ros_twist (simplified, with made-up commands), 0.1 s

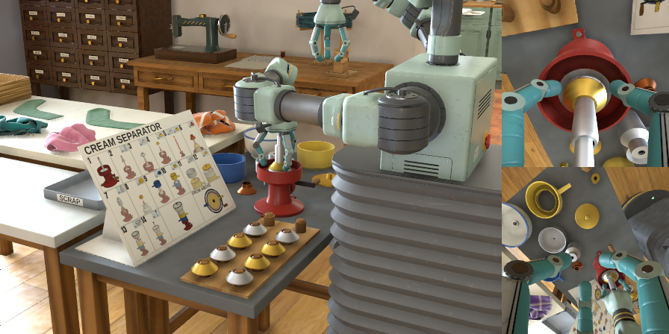R 438 -411 382, 0 0 -100, -47 88 0, 39, tips 0 -28 146, 24 14 146, -24 14 146. L 468 -151 128, 0 0 -100, 94 35 0, 66, tips 0 41 147, 35 -21 147, -35 -20 147. Base. Camera -263 1374 675, 45 -84 -32, -88 -47 0

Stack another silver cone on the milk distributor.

right_twist: {linear: {x: 0.000, y: 0.000, z: 0.000}, angular: {x: 0.00, y: 0.00, z: 0.00}}
right_gripper: {position: 0.040}
right_thumb: {thumb_x: 0.000, thumb_y: 0.000, thumb_z: 0.000}
right_index: {index_x: 0.000, index_y: 0.000, index_z: 0.000}
right_middle: {middle_x: 0.000, middle_y: 0.000, middle_z: 0.000}
left_twist: {linear: {x: 0.000, y: 0.000, z: 0.010}, angular: {x: 0.00, y: 0.00, z: 0.00}}
left_gripper: {position: 0.068}
left_thumb: {thumb_x: 0.000, thumb_y: 0.000, thumb_z: 0.000}
left_index: {index_x: 0.000, index_y: 0.000, index_z: 0.000}
left_middle: {middle_x: 0.000, middle_y: 0.000, middle_z: 0.000}
cmd_vel: {linear: {x: 0.000, y: 0.000}, angular: {z: 0.00}}
